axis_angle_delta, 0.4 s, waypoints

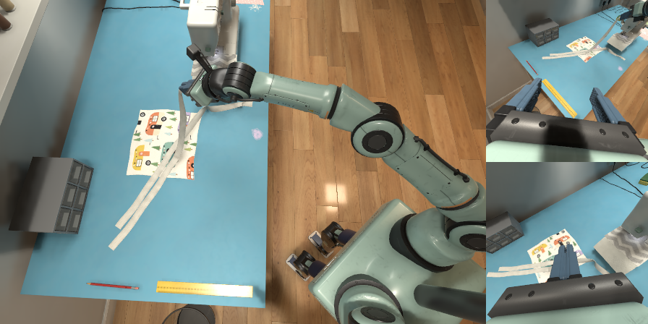R 711 83 1049, 74 27 -62, 34 -94 -1, 2. L 172 410 1118, 81 -3 -59, -7 -100 -5, 94. Camera 285 238 1646, 25 -20 -95, -67 -74 -2

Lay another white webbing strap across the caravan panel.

right position: -3.6 -7.4 -13.3; rotation: -0.24 0.34 0.91 11.9; gripper: 0.0
